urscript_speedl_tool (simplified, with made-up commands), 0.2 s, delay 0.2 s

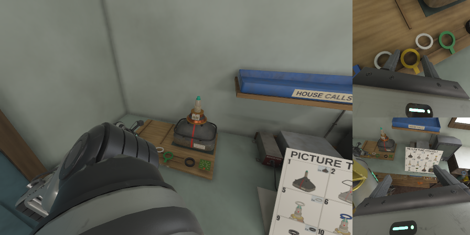R 229 -43 -185, 27 55 79, 95 -26 -14, 110. L -155 507 526, 48 82 32, 54 0 -84, 58. Base. Head 66 31. Camera 547, 0 51 86, 100 0 0

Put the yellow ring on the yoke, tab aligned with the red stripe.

right: speedl(in_tool([0.000, 0.000, 0.000, 0.00, 0.00, 0.00]), a=5)
right: rq_move(0)
left: speedl(in_tool([0.000, 0.001, 0.002, 0.00, 0.00, 0.00]), a=5)
left: rq_move(213)
set_base([0.000, 0.000, 0.00])
set_head([0.00, 0.00])
